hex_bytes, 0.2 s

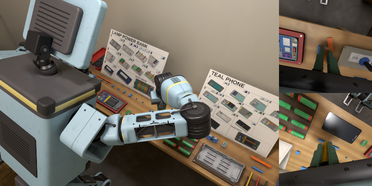R 101 936 724, 0 100 1, -100 0 -8, 13. L -329 1032 968, 0 100 0, -81 0 59, 10. Base. Camera 1075, -1 75 67, 100 1 0

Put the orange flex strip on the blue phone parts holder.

800800800800800800FFD8027D9820800800800EDE800800800
